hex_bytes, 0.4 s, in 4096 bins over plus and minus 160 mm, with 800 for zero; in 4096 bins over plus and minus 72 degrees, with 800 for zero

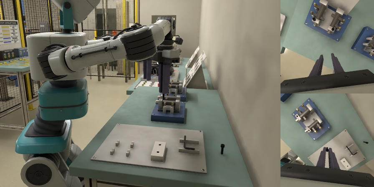R 97 263 957, 0 100 -2, 53 -1 -85, 12. L 41 307 1396, 0 100 0, 40 0 -92, 34. Base. Camera 1282, 0 28 96, 100 0 0

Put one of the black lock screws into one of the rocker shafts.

AA23D887D8017FA611FFF800800800800800800BBB800800800
